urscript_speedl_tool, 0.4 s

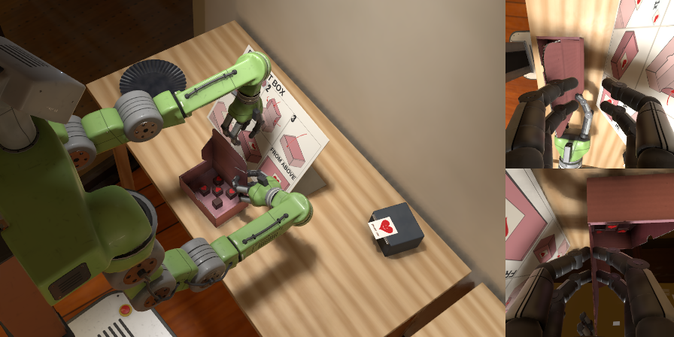R 51 1440 921, -52 53 67, -79 0 -62, 0, tips 18 -3 144, 18 10 145, -18 14 144, -18 -2 144. L 38 1327 1007, -8 99 -7, 77 11 63, 31, tips 18 23 147, 18 -23 146, -18 -24 147, -18 24 147. Base. Camera 1547, 4 83 56, 100 -5 0

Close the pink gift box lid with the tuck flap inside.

speedl(in_tool([-0.001, 0.001, 0.000, 0.00, 0.00, 0.00]), a=5) # right
rq_move(255) # right
set_thumb([0.000, 0.000, 0.000]) # right
set_index([0.000, 0.000, 0.000]) # right
set_middle([0.000, 0.000, 0.000]) # right
set_ring([0.000, 0.000, 0.000]) # right
speedl(in_tool([0.001, -0.086, 0.024, 0.15, -0.01, 0.00]), a=5) # left
rq_move(192) # left
set_thumb([0.000, 0.000, 0.000]) # left
set_index([0.000, 0.000, 0.000]) # left
set_middle([0.000, 0.000, 0.000]) # left
set_ring([0.000, 0.000, 0.000]) # left
set_base([0.000, 0.000, 0.000])
